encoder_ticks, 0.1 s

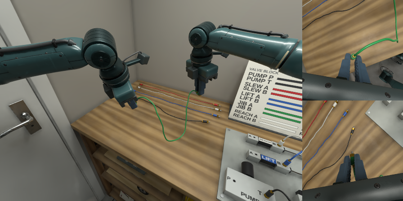R joints 106 27 -96 72 90 -100 -70, 571 -194 1084, 11 -20 -97, -92 -40 -2, 10. L joints 105 34 -87 110 86 -80 8, 471 62 1093, 38 -19 -91, -88 -38 -28, 11. Torso joints 399. Base. Head 0 34. Camera 118 0 1345, 83 0 -56, 0 -100 0
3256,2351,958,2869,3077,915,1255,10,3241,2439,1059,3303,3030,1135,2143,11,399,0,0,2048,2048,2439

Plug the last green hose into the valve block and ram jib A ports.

3258,2370,987,2860,3114,907,1238,0,3240,2414,1069,3308,3031,1137,2197,0,399,0,0,2048,2048,2439
